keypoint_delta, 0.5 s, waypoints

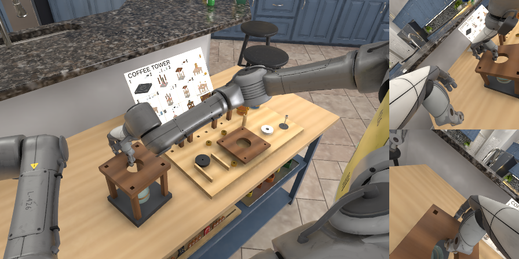R -216 662 625, 1 100 -2, -75 2 66, 33, tips 13 16 134, 16 81 135, 7 49 68, -11 47 60. L -347 574 450, 0 100 0, 28 0 -96, 60, tips 12 -13 134, 26 -89 135, 7 -89 135, -11 -44 71. Base. Camera 836, 2 65 76, 100 -2 0

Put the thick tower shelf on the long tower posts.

R500478502509498493494500506t499494500i500510500m500499506r500497506 L500500501502499495499499503t500501500i500500501m500500500r500500500 B500500500
